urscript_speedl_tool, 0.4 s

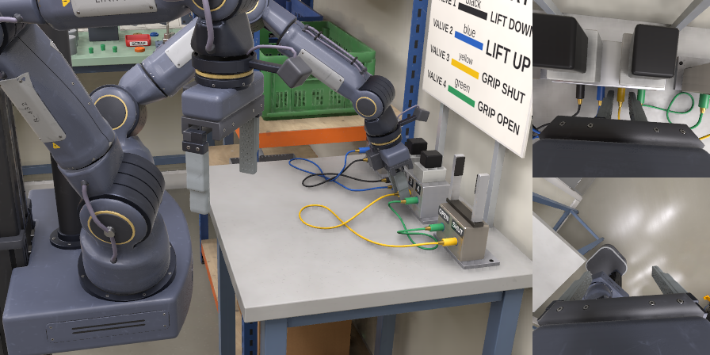R -43 333 727, 0 100 0, -41 0 -91, 110. L 290 616 1306, 34 94 7, 22 0 -98, 26. Base. Camera 663, 0 41 91, 100 -1 0

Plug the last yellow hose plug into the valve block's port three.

speedl(in_tool([0.000, 0.000, 0.000, 0.00, 0.00, 0.00]), a=5) # right
rq_move(0) # right
speedl(in_tool([0.001, 0.001, -0.021, 0.00, 0.00, 0.00]), a=5) # left
rq_move(195) # left
set_base([-0.001, 0.000, 0.000])
